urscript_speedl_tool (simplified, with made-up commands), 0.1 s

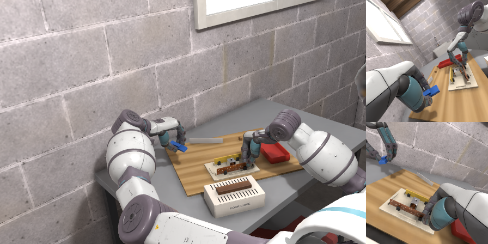R 200 747 1119, -22 98 0, -28 -6 96, 0, tips 22 48 153, 29 66 154, 6 66 154. L -67 673 1150, 29 92 27, -66 40 -63, 15, tips 21 -41 152, 28 -76 154, 5 -76 155. Camera 1645, -3 45 89, 100 7 0

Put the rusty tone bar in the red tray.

right: speedl(in_tool([0.006, 0.000, -0.018, 0.00, 0.00, 0.00]), a=5)
right: rq_move(255)
right: set_thumb([0.000, 0.000, 0.000])
right: set_index([0.000, 0.000, 0.000])
right: set_middle([0.000, 0.000, 0.000])
left: speedl(in_tool([0.000, 0.000, 0.000, 0.00, 0.00, 0.00]), a=5)
left: rq_move(253)
left: set_thumb([0.000, 0.000, 0.000])
left: set_index([0.000, 0.000, 0.000])
left: set_middle([0.000, 0.000, 0.000])
